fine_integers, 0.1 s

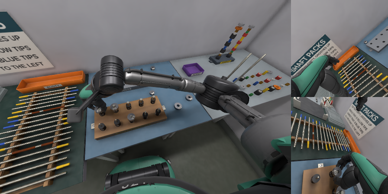R 383 120 80, 0 1 -100, 55 83 1, 26, tips 15 25 124, 24 66 125, 7 65 125, -10 43 56, -22 41 51. L 408 386 247, 0 0 -100, -100 0 0, 96, tips 15 12 123, 21 -106 124, 4 -106 125, -13 -107 122, -28 -104 102. Camera 164 -15 421, 57 -14 -81, -18 -98 4
38273,11975,7973,-9039,-30000,-166,2586,1515,2486,12417,2367,6626,12522,660,6517,12535,-1011,4331,5571,-2190,4103,5086,40813,38580,24655,22217,-22200,14,9600,1505,1200,12308,2111,-10566,12424,396,-10619,12530,-1255,-10691,12154,-2815,-10440,10221

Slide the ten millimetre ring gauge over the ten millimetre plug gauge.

38243,11960,7096,-9039,-30006,-185,1092,1663,3569,12135,2281,6074,12436,648,6010,12366,-1024,4359,5554,-2147,4104,5083,40808,38570,24656,22217,-22200,10,9600,1503,1197,12309,2112,-10564,12425,394,-10617,12530,-1257,-10692,12154,-2816,-10439,10221
